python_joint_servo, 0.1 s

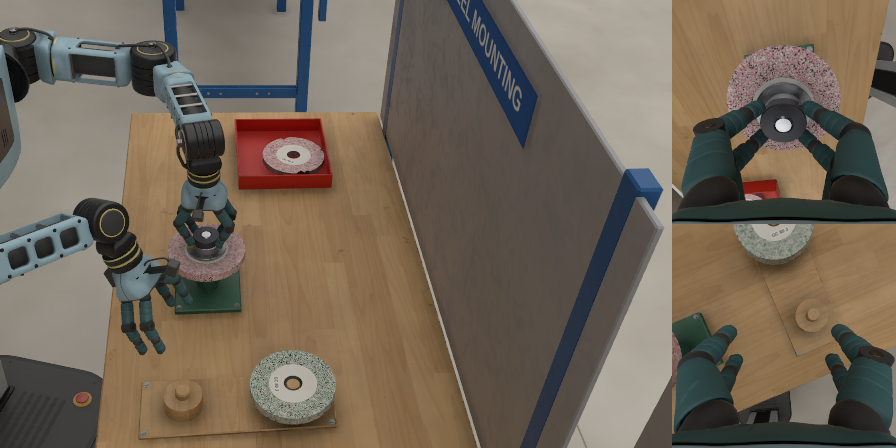R joints 107 55 -108 114 -106 72 -23, 531 -214 147, 43 -4 -90, -8 -100 0, 98, tips 19 -57 131, 19 57 131, -19 57 131, -19 -57 131. L joints 90 13 -85 72 -91 95 -112, 527 26 142, 0 0 -100, -99 -16 0, 37, tips 19 26 131, 19 -27 131, -19 -25 131, -19 24 131. Torso joints 706. Base. Camera 917 -1114 1199, -9 76 -65, 98 19 8
right.servo_j([1.875, 0.953, -1.879, 1.988, -1.850, 1.253, -0.398])
right.gripper.move(0.098)
right.move_thumb(0.019, -0.057, 0.131)
right.move_index(0.019, 0.057, 0.131)
right.move_middle(-0.019, 0.057, 0.131)
right.move_ring(-0.019, -0.057, 0.131)
left.servo_j([1.577, 0.234, -1.484, 1.264, -1.596, 1.654, -1.953])
left.gripper.move(0.037)
left.move_thumb(0.019, 0.026, 0.131)
left.move_index(0.019, -0.027, 0.131)
left.move_middle(-0.019, -0.025, 0.131)
left.move_ring(-0.019, 0.024, 0.131)
torso.move(0.706)
base.move(0.000, 0.000, 0.000)

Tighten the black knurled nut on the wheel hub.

left.servo_j([1.580, 0.232, -1.486, 1.261, -1.592, 1.653, -2.382])
left.move_index(0.019, -0.026, 0.131)
left.move_middle(-0.019, -0.024, 0.131)
left.move_ring(-0.019, 0.024, 0.132)
